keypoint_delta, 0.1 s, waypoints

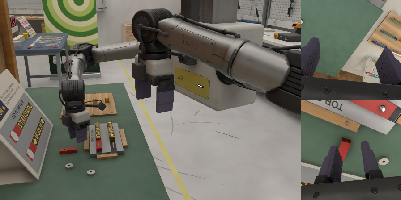R -260 487 972, 1 100 0, 71 0 -71, 34. L 7 243 678, 0 100 0, 47 0 -88, 94. Base. Camera 551, 0 34 94, 100 0 0

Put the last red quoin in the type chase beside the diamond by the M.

R459506495524500513479500486 L500500499 B500500500
